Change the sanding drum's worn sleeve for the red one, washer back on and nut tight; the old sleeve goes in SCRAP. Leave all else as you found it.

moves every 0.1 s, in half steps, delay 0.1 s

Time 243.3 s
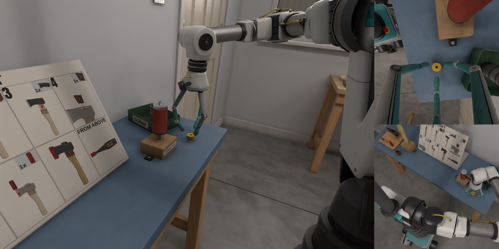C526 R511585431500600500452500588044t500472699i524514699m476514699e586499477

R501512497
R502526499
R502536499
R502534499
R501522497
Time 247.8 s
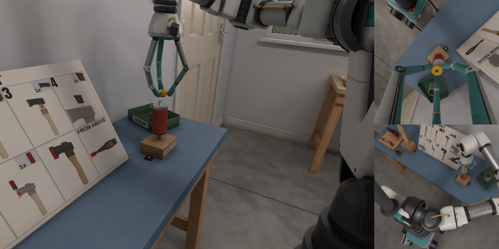C526 R487548409501600500401501512024t500482698i517509699m484510699e550490469

R498508494501482502500
hold
hold
hold
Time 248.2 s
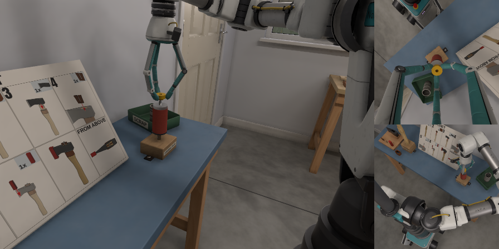C526 R486549409500600500400500504024t500482698i517509699m483510699e549491469

R501500497
R501502497
R501506497
R501508497
R501510497
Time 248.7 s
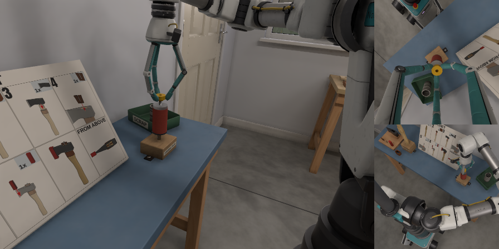C526 R486550409500600500400500504024t500482698i517509699m483510699e550491469

R501512497
hold
hold
hold
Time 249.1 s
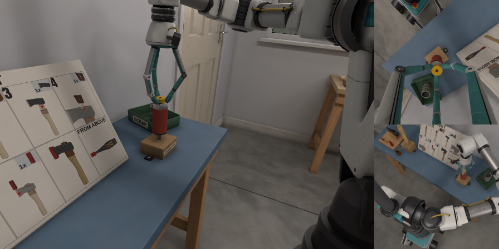C526 R486552409500600500400500504024t500482698i516509699m483510699e550492469

hold
R501498497500546500500
R501498496500592500500
R501498496500630500500e503498501
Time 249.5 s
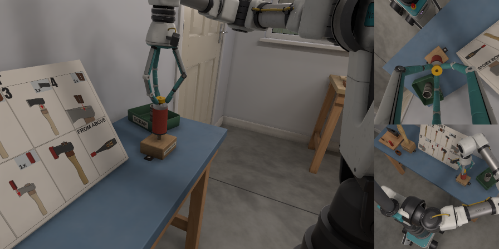C526 R486552409500600500403500522024t500482698i517509699m484510699e550492469

R501498496500642500500
R501498496500646500500
R501498496500648500500
R501498496500648500500t500508498i487493495m512491495e505498502
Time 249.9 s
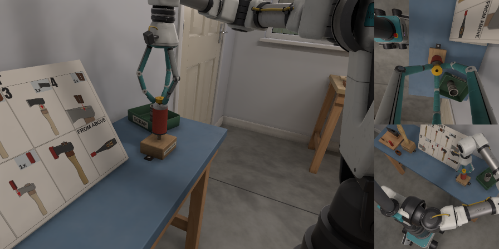C526 R486552409500600500448500585024t500482698i517509699m484510699e549492469

R501498497500648500500
R499498498500648500500
R499498498500648500500
R499498498500648500500
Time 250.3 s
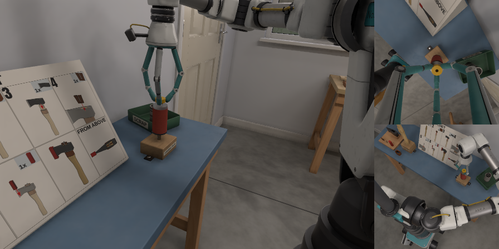C526 R486552409500600500526500596024t500482699i517509698m484510699e549491469

R501498497500648500500e505498502
R501498497500648500500
R501498497500650500500
R499498498500650500500
